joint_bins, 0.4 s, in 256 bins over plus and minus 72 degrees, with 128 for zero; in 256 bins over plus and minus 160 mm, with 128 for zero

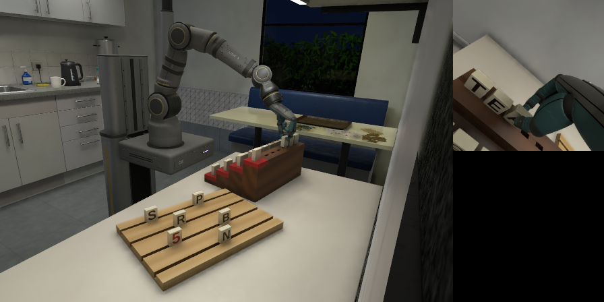R joints -7 12 5 107 -31 29 46, 533 72 1012, 0 0 -100, 98 -18 0, 2, tips 13 29 104, 13 50 105, 5 38 53. Torso joints 550. Base. Camera 848 -833 1274, -49 81 -32, 85 52 4

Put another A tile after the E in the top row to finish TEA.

128 129 127 129 127 126 130 0 128 128 128 128 128 128 128 128 128 128 128 128 128
